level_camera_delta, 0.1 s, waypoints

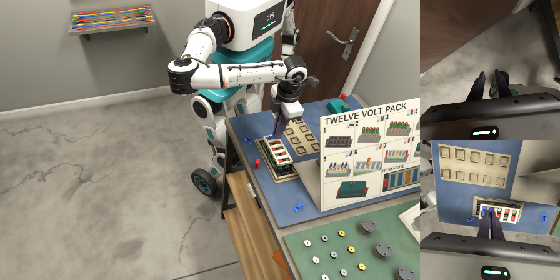R 232 703 661, 0 100 1, 25 1 -97, 5. L 422 1303 1338, 0 100 0, -13 0 -99, 30. Base. Camera 1672, 0 74 67, 100 0 0

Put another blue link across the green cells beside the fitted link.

R496511493499501500495 L500500500501500500500 B500500500
